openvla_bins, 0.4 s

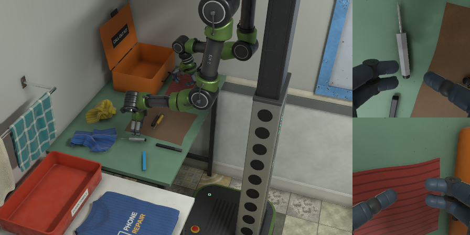R 30 -179 2408, -27 71 65, -90 -42 9, 33, tips 0 -26 129, 12 25 131, -12 25 130. L -177 64 2146, -2 80 60, 23 -58 78, 30, tips 0 24 129, 12 -23 130, -12 -23 131. Base. Camera 1401, 1 -80 -60

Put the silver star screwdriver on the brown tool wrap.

128 128 128 128 128 128 68 128 128 128 128 128 128 128 128 128 123 139 128 128 113 112 60 128 128 128 128 128 128 128 128 128 128 128 128
